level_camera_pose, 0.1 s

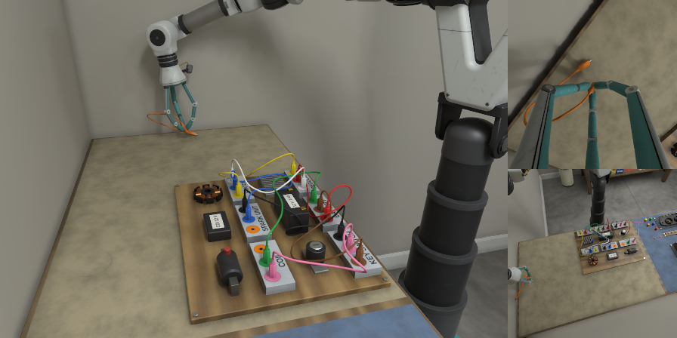R -231 435 1200, 15 99 2, 42 -5 -91, 7, tips 0 -10 199, 8 5 200, -9 5 199. Base. Camera 474, 0 44 90, 100 0 0
R442609550515599502542495409007t500500500i500500500m500500500 B500500500

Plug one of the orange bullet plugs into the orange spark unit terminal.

R441606550515599502542495409009t500513496i483490493m517489492
